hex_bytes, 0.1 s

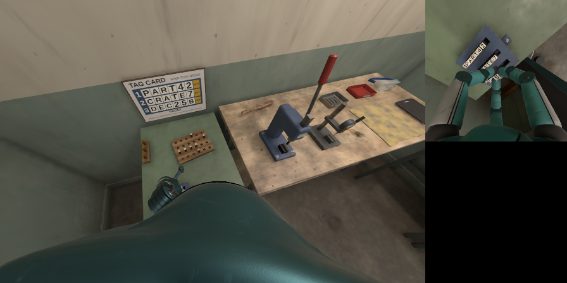R -160 678 140, 10 100 1, 52 -4 -85, 10, tips 0 -13 153, 11 6 153, -13 7 152. Base. Camera 788, 0 84 54, 100 0 0

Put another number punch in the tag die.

7E485882880E7FD762FFF800800800800800800800800800800800800
